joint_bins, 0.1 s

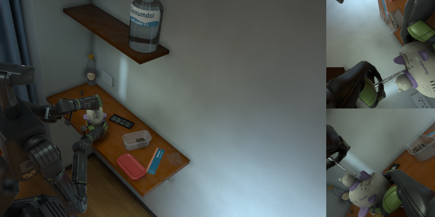R joints 10 23 -44 123 -23 -39 132, 458 16 80, 45 88 -11, 89 -46 -3, 73, tips 16 3 125, 21 92 126, 4 90 125, -12 85 121, -28 104 102. L joints 46 3 -56 128 -25 -101 -39, 476 28 231, 81 56 -20, -56 83 1, 0, tips 16 -35 107, 19 -52 107, 7 -45 62, -10 -44 56, -22 -42 51. Torso joints 353. Base. Camera -286 -1063 1271, 61 49 -62, 71 -69 14

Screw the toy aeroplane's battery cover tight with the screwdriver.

128 128 128 128 128 128 128 154 128 128 128 128 128 128 128 128 128 128 128 128 128 128 128 124 141 137 136 153 147 123 0 128 125 125 129 130 125 128 128 128 128 128 128 128 128 128 128 128 128 128
